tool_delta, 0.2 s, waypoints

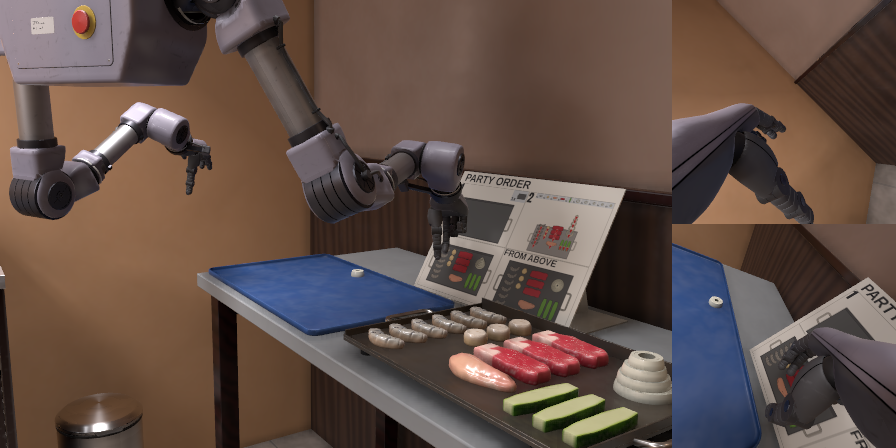R 221 296 1373, 0 100 0, 26 0 97, 48, tips 15 15 124, 23 78 125, 5 78 126, -11 40 66, -27 37 59. L -349 172 1659, -7 88 47, -19 45 -87, 96, tips 15 12 123, 26 -105 124, 5 -106 125, -16 -106 122, -40 -102 103. Base. Camera 1261, 0 17 98, 100 0 0

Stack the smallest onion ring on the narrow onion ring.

R498499500500500500500t500500500i500500500m500500500r500500500l500500500 L501501500500500500500 B505538547
